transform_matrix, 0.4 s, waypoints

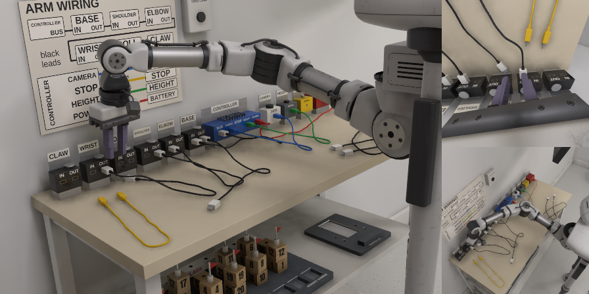R 776 345 90, 16 2 -99, -15 99 0, 26. Base. Camera -255 920 460, 72 -63 -31, -67 -74 -6
matrix: -0.975 -0.154 0.160 0.776 -0.152 0.988 0.025 0.345 -0.162 0.000 -0.987 0.090; gripper: 0.026
base: 0.000 0.000 0.000

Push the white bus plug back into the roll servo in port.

matrix: -0.865 -0.473 0.170 0.777 -0.464 0.881 0.091 0.307 -0.193 0.000 -0.981 0.056
